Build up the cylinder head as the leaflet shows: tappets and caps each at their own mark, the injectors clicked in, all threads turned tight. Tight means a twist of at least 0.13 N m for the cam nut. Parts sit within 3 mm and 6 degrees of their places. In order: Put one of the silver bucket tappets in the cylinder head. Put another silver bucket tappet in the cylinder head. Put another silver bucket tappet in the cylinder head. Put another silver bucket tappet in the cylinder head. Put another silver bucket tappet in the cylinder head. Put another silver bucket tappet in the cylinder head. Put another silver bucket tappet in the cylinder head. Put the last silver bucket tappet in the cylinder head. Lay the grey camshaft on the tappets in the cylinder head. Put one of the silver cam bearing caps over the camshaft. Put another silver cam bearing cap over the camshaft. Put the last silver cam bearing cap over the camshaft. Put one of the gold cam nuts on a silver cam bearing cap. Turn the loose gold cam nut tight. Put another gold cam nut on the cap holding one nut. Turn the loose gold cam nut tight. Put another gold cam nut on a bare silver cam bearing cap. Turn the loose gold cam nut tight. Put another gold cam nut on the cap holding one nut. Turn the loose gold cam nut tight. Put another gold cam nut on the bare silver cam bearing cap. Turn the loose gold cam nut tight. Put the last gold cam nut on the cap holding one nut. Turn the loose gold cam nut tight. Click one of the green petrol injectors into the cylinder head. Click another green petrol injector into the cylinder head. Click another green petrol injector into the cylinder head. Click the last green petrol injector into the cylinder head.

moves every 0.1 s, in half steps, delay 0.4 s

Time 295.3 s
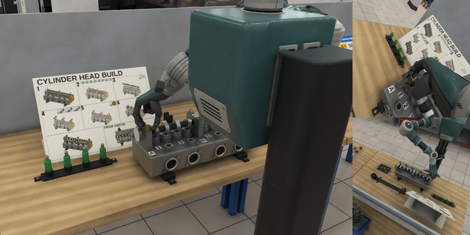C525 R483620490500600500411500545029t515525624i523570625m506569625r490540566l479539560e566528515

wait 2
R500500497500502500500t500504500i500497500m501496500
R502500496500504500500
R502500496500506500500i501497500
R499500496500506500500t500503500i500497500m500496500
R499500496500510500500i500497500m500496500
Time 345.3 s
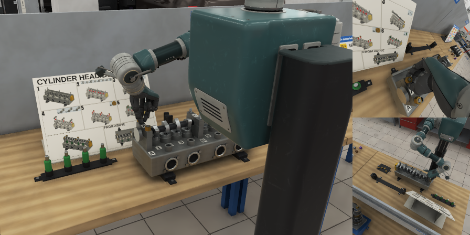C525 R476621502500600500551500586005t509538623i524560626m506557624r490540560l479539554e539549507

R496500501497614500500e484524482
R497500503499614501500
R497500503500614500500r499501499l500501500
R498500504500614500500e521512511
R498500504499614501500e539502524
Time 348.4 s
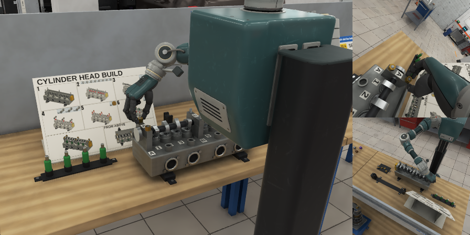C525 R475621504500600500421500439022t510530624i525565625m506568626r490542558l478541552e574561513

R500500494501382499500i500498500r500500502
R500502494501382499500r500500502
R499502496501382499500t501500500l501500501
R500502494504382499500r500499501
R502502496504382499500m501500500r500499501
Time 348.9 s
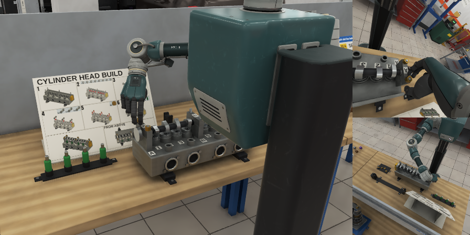C525 R474621503499600500504500400031t514524624i523570626m506570626r490541563l478540557e550561509

R502502496504380499500l500499501
R503502497503382500500
R503502497503382500500
R503500497503382500500e514486512
R502500496503382500500m500503501e522468518
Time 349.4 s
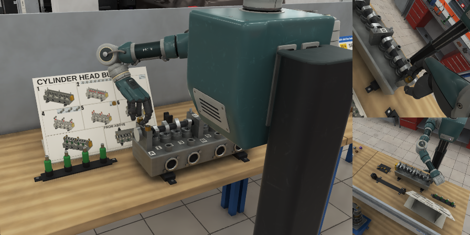C525 R474621503500600499588500452029t515524624i524569625m506569625r490541566l479540559e529555500

R504500496500384500500
R503498497500384500500
R503500497500384500500m500499500
R503498497501384501500m500499500
R504498499503384500500
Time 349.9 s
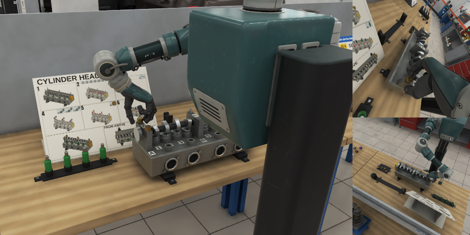C525 R475621502500600500586500550030t515524624i524569625m507570625r490540566l478539560e529549501

R503498497501382499500e578466534
R501498499500382500500e592480534
R503498500500384500500
R506498503501384501500t493501500
R508498506503386500500t488500500
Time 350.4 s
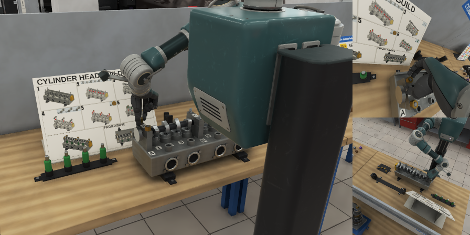C525 R475621503500600500502500600030t517524625i524569625m506569626r490540566l478539560e540536509

R506500503500396500500t492500500
R499500501500414500500t495499500e538478503
R493498501499450501500t500499500
R494498500500480503500t503500500
hold
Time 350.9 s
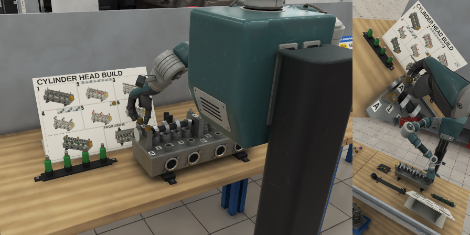C525 R476621503501600501416500555029t514525624i524569625m506569626r490540566l478539560e562530515

hold
Rt501500500
R500500497500502500500t501505500i500496500m500494500
R499500499500504500500
R500500497500506500500t500505500i500495500m500494500
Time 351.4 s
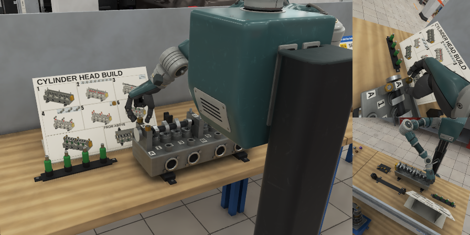C525 R476621503500600500403500526029t514524624i524569625m506569626r490540566l478539560e567527515

R500500497500506500500t500505500i500495500m500494500
R500500497500508500500i500495500m500494500
R500498497500512500500t500504500i500495500m500494500
R499500496499522499500t500505500i499500500m500500499
R502500496499538499500t500503499i500499499m500497498
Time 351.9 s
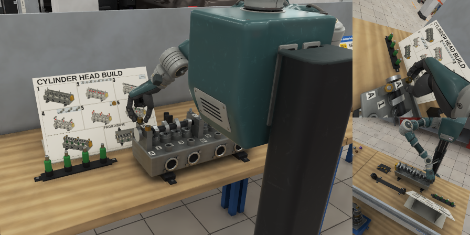C525 R476621503500600500404500528020t515529624i524565625m506564626r490540566l478539560e567527515

R500500494501564499500t501507497i499496498m499494497r500500499l501501499
R500500494501590499500t502511496i499492498m499492497r500500497l501500497e456536497
R499500493500606500500t502511497i498491498
R496500493500612500500r500500497l501500497
R496500493500612500500m500497499r500500497l501501497
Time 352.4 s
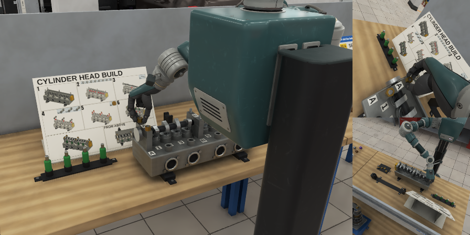C525 R476621503500600499413501549013t514533625i524563625m507560625r490540566l478539560e567531515

R497500494499612499500t503510497
R496500496499612499500r500500497l500500498
R496502496500614497500r500501497l500500498
R496502496500614497500e426522462
R496502496499612499500e429492462
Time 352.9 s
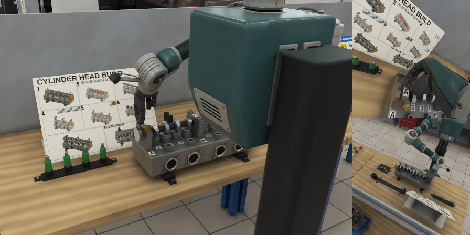C525 R476621503499600500476500597008t514535624i523561625m506556624r490540562l479539556e551540513

R494500497499612499500t504510497r500501498l500501498e443492465
R496500498500614500500e461534470
R494500500499614501500
R497502500499614501500i499492497r499501499l500501499
R499500501499614501500
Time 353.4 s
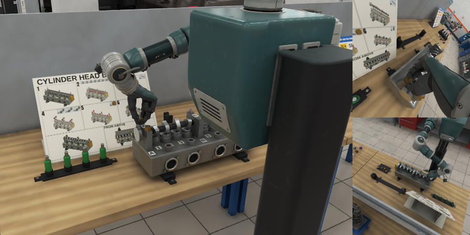C525 R475621502500600500574500568008t514535624i523561625m506556625r490541558l479540553e533547504

R499500501499614499500
R499500501497612500500e513516505
R500500503499612501500e529502519
R500500503500614503500
R500498500500614500500
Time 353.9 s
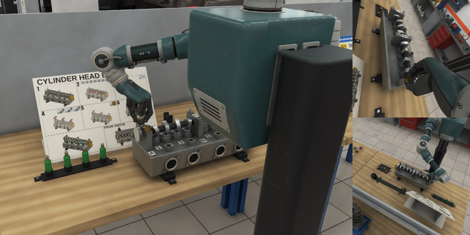C525 R475621502500600500597500476008t514535624i524561625m506556625r490542556l478541551e527555499

R499498499499614501500t506509497r500501499
R499500499500614500500
R500498500499614501500
R501498501499614501500
R501498501501612501500e614516520
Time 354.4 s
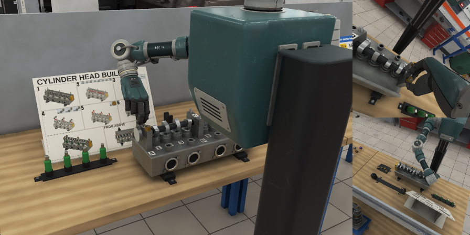C525 R475621503501600500535500406009t514535624i525560625m506559625r490542556l478541551e537558504

R503498500501612501500
R501496499501606501500
R501496499500594503500
R500496497500566503500
R500496497500534503500t501510497i498491497
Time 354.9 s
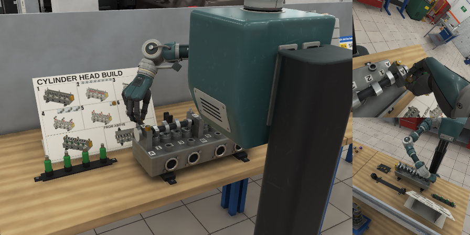C525 R475621503501600500442501419009t516535624i524561625m506558625r490543556l478541551e563562512

hold
hold
hold
R499496499501498499500t500505499i499496499m500498500
R499498499501496499500t500501500i501500500m500501500
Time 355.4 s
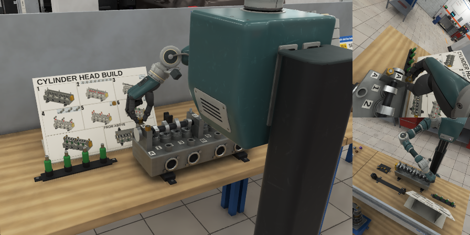C525 R476621503500600499406499465009t516535624i524561625m506558625r490543556l478541551e578561513

R499500499501496499500t500499500i500501500
R500502497500494500500t500498500i500502500m500502500
R500502497500484500500t500498500i499502500m500503500
R499502499500468500500t500497500i500502500m500503500
R497502497501446499500t500493500i500507500m500510500r500498504l500499503
R497502497501426499500t499493500i500508499r500499504
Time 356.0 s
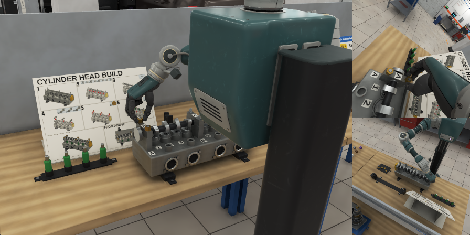C525 R475621504500600500407500463012t516534624i524563626m506558625r490543556l478541551e578560514

R496500496501404499500t499494500i500505500r500498507l501498506
R496500496501390501500i500500499r500500504l501499503
R496500496501384501500i500498500r500500504
R497500494500382500500r500500502l500500502
R500500494501382499500i501497500r500500502
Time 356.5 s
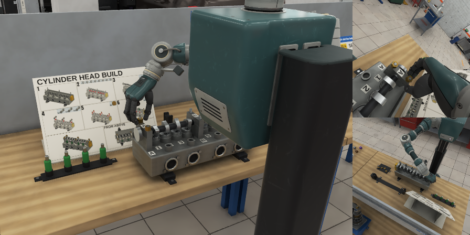C525 R475621504501600500431500428028t516526624i524571625m506568626r490542559l478540553e571562513

R507502496503380497500i501495500r500500502
R513502499506380497500i502495500l500500502
R518502505506380497500i503495500r500499501e423470462
R522502512506380497500r500499501e443468471
R523506516506380497500i505500500l501500501
